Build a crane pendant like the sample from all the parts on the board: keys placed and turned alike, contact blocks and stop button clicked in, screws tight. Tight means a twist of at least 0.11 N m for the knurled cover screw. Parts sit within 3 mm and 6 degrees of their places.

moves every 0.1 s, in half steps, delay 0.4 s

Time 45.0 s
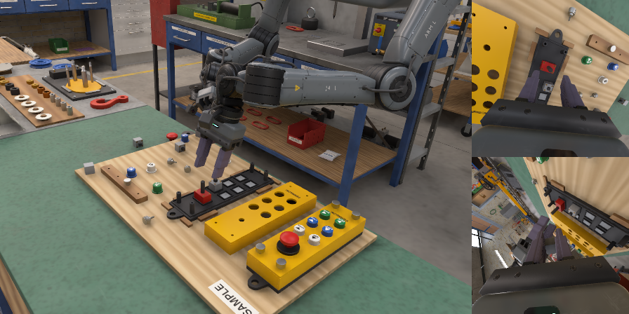C527 R489603477497543410550579536023e526570607 L489611454470595492422481559044e587562463

L546452548577472546500
R498500499 L541454545577476539500
L519472539560484528500
L492490533540490519500e508508546
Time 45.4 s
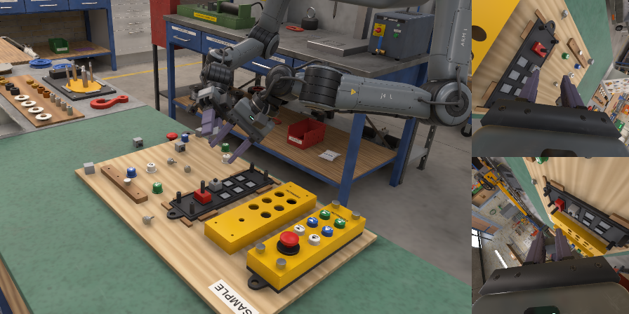C527 R489603477497543410550579536023e526570607 L497603463436577502426437523044e619568463

L471506522522496510500e480510530
L466514515
L478510506
hold
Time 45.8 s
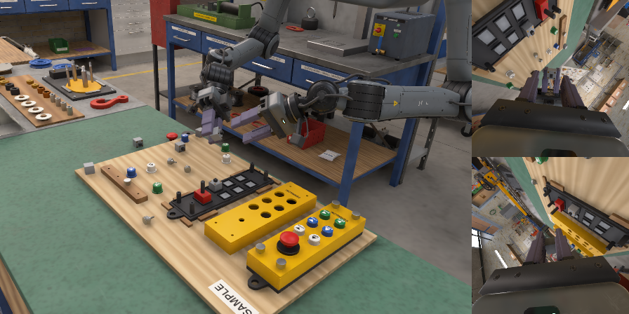C527 R489603477497543410550579536023e526570607 L505594473416549522446420472044e636570477

hold
hold
L499500502
hold
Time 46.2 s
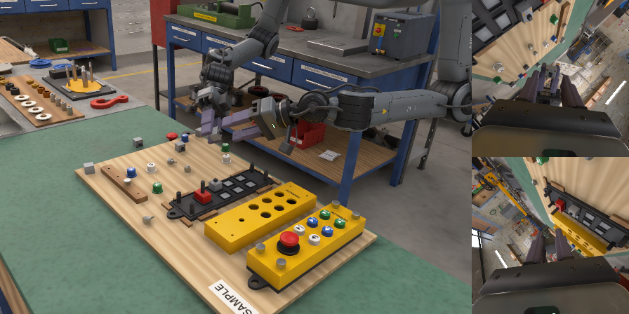C527 R488603477497543410550579536023e526570607 L499596476413543525451421464044e632572481

hold
L497500501
L486506504500496500500
L474512508500494500500
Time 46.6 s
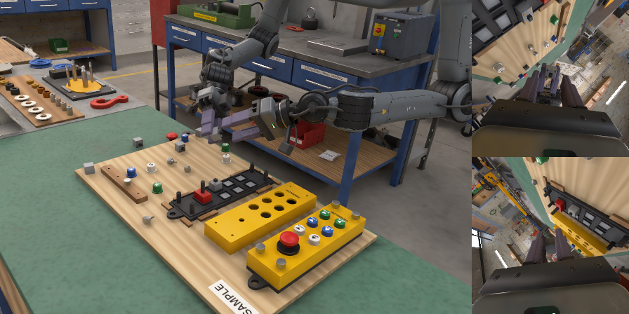C527 R489603477497543410550579536023e526570607 L499596476413543525451421464044e632572481

L472512509
L476510505500498500460
L487506502500500500460
L497504501500500500460
L500500500500500500463
